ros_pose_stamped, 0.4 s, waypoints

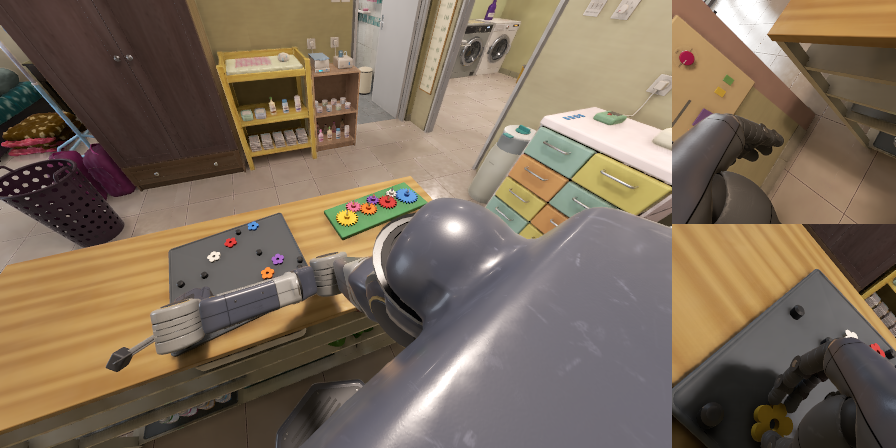R 474 8 831, 0 0 -100, 98 -18 0, 22, tips 15 27 124, 24 63 125, 6 64 125, -10 40 61, -21 40 55. L 331 411 875, 0 0 -100, -87 -50 0, 96, tips 15 12 123, 21 -106 124, 4 -106 125, -13 -107 122, -28 -104 102. Base. Head -50 48. Camera 84 -59 1420, 43 -51 -74, -76 -65 0
right_pose: {position: {x: 0.4737, y: 0.0084, z: 0.8313}, orientation: {x: -0.767, y: -0.642, z: -0.001, w: 0.000}}
right_gripper: {position: 0.0216}
right_thumb: {thumb_x: 0.0146, thumb_y: 0.0269, thumb_z: 0.1238}
right_index: {index_x: 0.0239, index_y: 0.0626, index_z: 0.1249}
right_middle: {middle_x: 0.0060, middle_y: 0.0645, middle_z: 0.1247}
right_ring: {ring_x: -0.0099, ring_y: 0.0402, ring_z: 0.0606}
right_little: {little_x: -0.0210, little_y: 0.0401, little_z: 0.0545}
left_pose: {position: {x: 0.3313, y: 0.4110, z: 0.8748}, orientation: {x: -0.866, y: 0.499, z: 0.002, w: 0.001}}
left_gripper: {position: 0.0960}
left_thumb: {thumb_x: 0.0151, thumb_y: 0.0120, thumb_z: 0.1231}
left_index: {index_x: 0.0211, index_y: -0.1057, index_z: 0.1242}
left_middle: {middle_x: 0.0040, middle_y: -0.1062, middle_z: 0.1253}
left_ring: {ring_x: -0.0125, ring_y: -0.1069, ring_z: 0.1215}
left_little: {little_x: -0.0281, little_y: -0.1044, little_z: 0.1022}
base: {forward: 0.0000, left: 0.0000, turn_left: 0.000}
head: {pan: -0.865, tilt: 0.835}

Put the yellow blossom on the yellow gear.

right_pose: {position: {x: 0.4810, y: -0.0248, z: 0.8882}, orientation: {x: -0.776, y: -0.631, z: -0.001, w: 0.000}}
right_gripper: {position: 0.0060}
right_thumb: {thumb_x: 0.0159, thumb_y: 0.0384, thumb_z: 0.1210}
right_index: {index_x: 0.0228, index_y: 0.0559, index_z: 0.1229}
right_middle: {middle_x: 0.0060, middle_y: 0.0576, middle_z: 0.1227}
right_ring: {ring_x: -0.0098, ring_y: 0.0413, ring_z: 0.0570}
right_little: {little_x: -0.0212, little_y: 0.0410, little_z: 0.0519}
left_pose: {position: {x: 0.3314, y: 0.4113, z: 0.8747}, orientation: {x: -0.866, y: 0.499, z: 0.002, w: 0.001}}
base: {forward: 0.0000, left: 0.0001, turn_left: 0.000}
